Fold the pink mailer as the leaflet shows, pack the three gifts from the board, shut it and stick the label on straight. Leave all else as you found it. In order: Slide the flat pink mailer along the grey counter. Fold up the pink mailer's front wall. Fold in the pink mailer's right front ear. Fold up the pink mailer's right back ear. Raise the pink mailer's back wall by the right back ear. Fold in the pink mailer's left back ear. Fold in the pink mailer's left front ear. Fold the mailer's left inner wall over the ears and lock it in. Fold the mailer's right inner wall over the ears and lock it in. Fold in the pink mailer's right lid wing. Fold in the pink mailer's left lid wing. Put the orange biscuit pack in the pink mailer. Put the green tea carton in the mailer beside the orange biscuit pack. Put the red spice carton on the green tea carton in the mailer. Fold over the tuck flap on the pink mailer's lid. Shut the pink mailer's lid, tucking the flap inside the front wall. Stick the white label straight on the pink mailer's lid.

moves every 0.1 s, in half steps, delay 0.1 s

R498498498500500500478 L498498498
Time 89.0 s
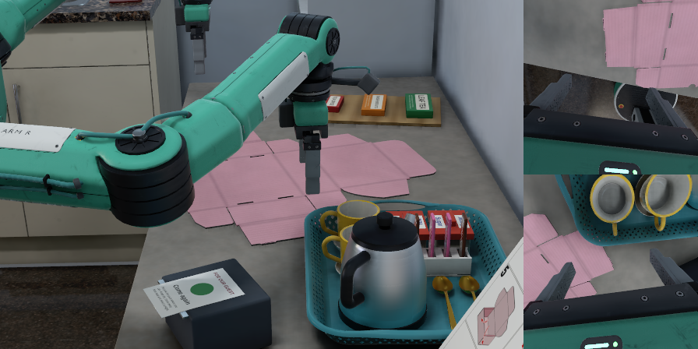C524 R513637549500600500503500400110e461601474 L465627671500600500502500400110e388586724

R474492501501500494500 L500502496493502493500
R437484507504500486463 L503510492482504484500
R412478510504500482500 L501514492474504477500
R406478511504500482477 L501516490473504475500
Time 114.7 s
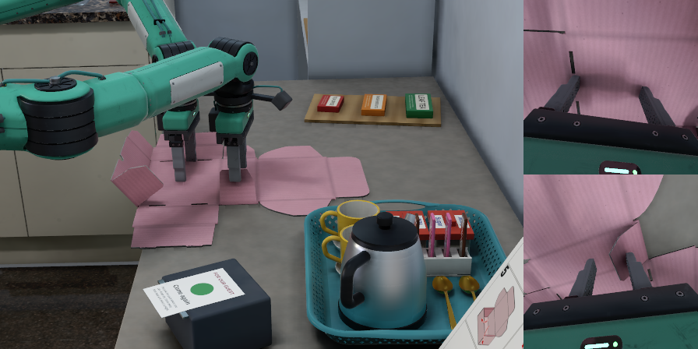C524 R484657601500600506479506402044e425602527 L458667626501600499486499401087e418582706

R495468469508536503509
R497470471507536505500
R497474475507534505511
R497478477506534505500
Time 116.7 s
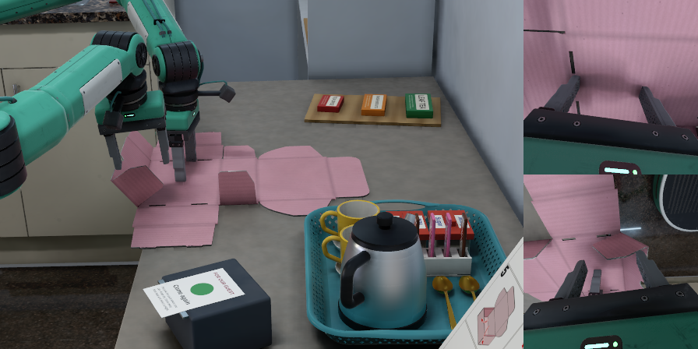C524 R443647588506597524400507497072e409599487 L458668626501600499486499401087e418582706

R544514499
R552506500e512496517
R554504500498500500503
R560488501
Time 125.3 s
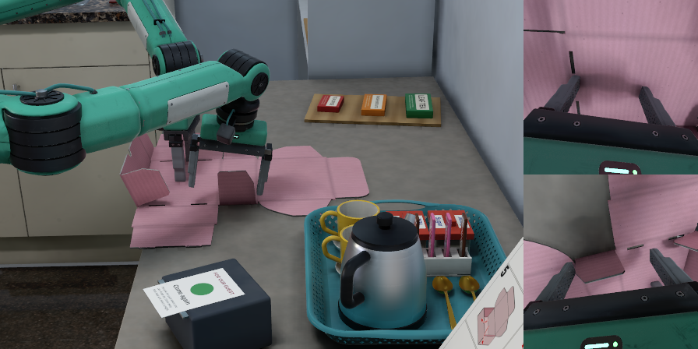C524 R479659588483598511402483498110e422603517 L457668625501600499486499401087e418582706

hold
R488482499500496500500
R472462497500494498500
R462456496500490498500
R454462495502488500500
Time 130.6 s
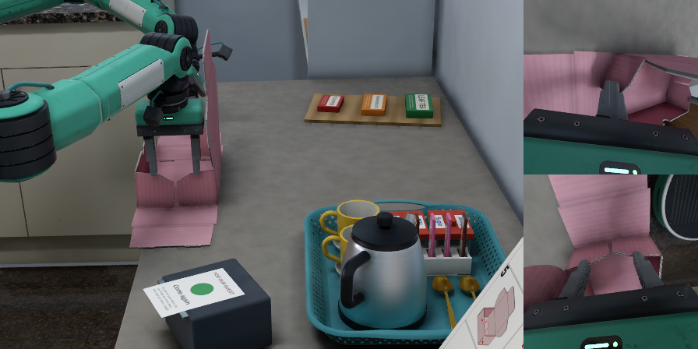C524 R457651589500599510400500500064e416598499 L462656647520583448488450414000e389594745

L495504441534492488500e560450436
L511504439530490485500e565454423
L523506436526492483500e566466415
L540504450518494484500e555482424
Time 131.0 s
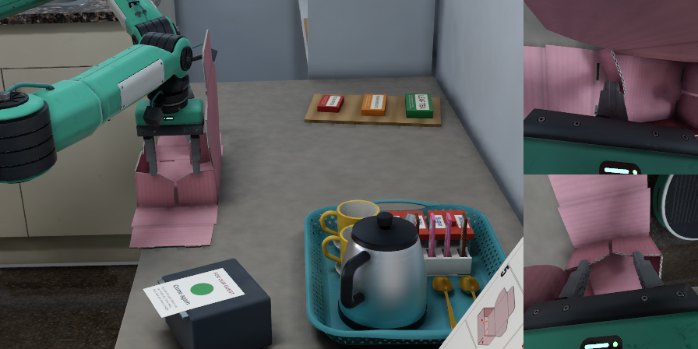C524 R457651589500599510400500500063e416598499 L462657634532590471490473404000e401584733

L546504465512494487500
L530504483507496493500
L507498495
L483472506
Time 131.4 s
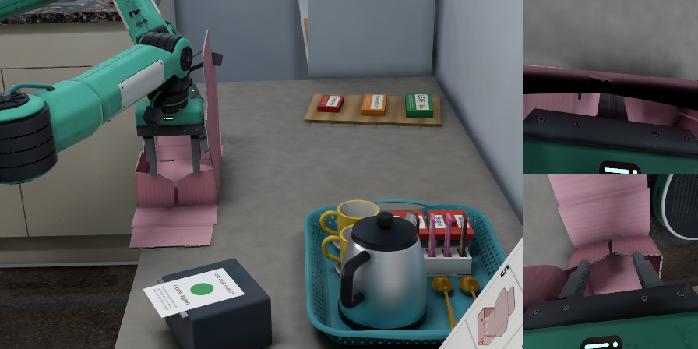C524 R457651589500599510400500500063e416598499 L469658628540589480492482402000e410581721

L464446514500500504500
L449442526498500514500
L439454539499500524500e461476544
L423476556501500530500e456486547
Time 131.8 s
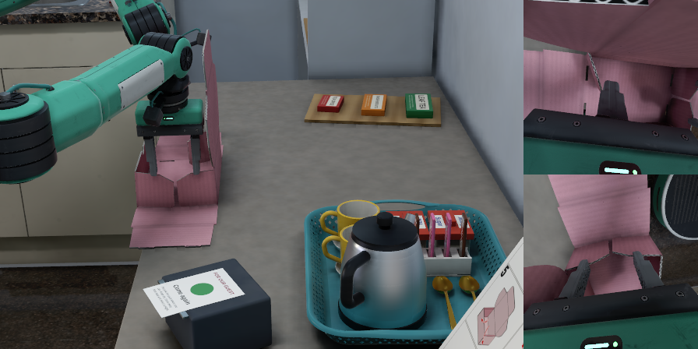C524 R457651589500599511400500500063e416598499 L461648632534592479493480402000e405577726

L410494564500500534500e449502559
L404504567498500534500e445512562
L406504566498500532500
L421504555501502526500
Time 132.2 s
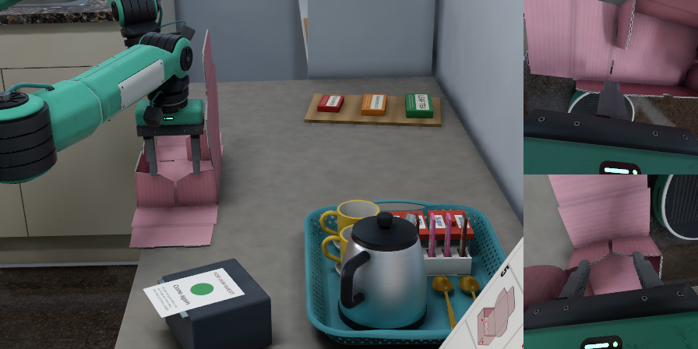C524 R457651589500599510400500500063e416598499 L442646646512597479498479402000e394576738

L441510538502502520500
L468542516501500512500
L494570501e513522495
L537558494
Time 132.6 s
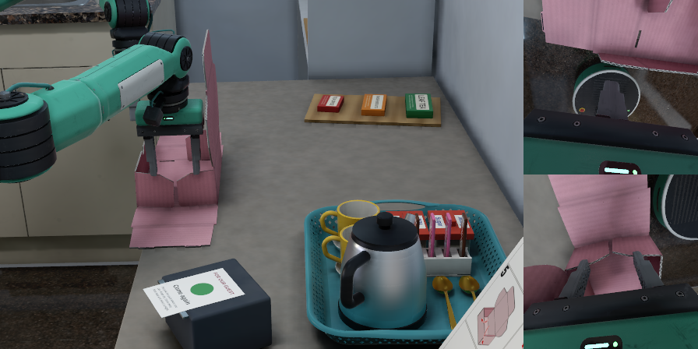C524 R457651589500599510400500500063e416598499 L431652653500598479500479402000e387580745

L572532490
L581522479
L570522466
L553520446e555502444
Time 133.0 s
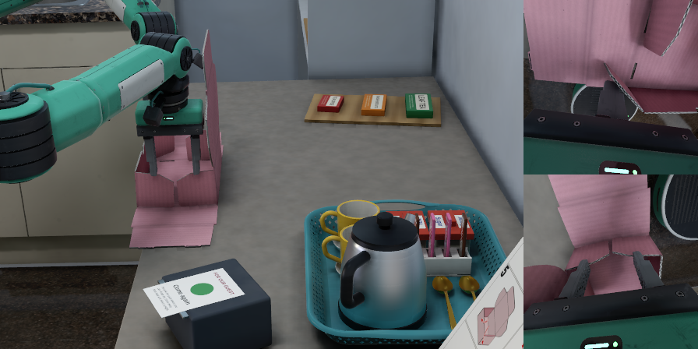C524 R457651589500599510400500500063e416598499 L445660649500598479500479402000e395583739

L530516429e556500436
L505514422e547500441
L482518425e538500448
L464512448
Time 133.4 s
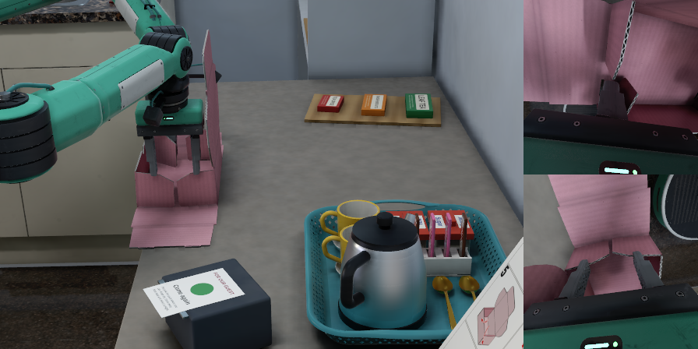C524 R457651589500599510400500500063e416598499 L450664634500598479500479402000e406584726

L453504468
L467500486
L493496495
L520476502
